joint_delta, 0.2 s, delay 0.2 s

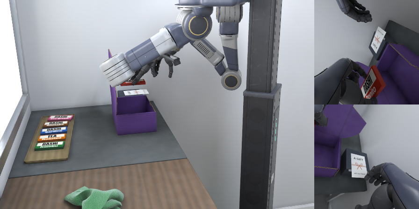R joints 70 5 -84 133 -1 -97 9, 377 -148 166, 0 -1 -100, 100 10 0, 60, tips 15 9 125, 21 84 126, 4 85 125, -12 85 122, -27 87 109. L joints 38 62 -103 129 12 -86 25, 407 73 189, 47 36 -80, -60 80 1, 30, tips 15 -15 124, 15 -77 125, 6 -45 63, -10 -43 56, -22 -42 51. Torso joints 681. Base. Camera -400 1463 610, 43 -85 -31, -90 -44 -3

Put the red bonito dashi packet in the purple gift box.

R510489495499494503489501t500500500i500499500m500499500r500500500l499500500 L503409362294342682569485t500489498i501511498m500500500r500500500l500500500 B500500500
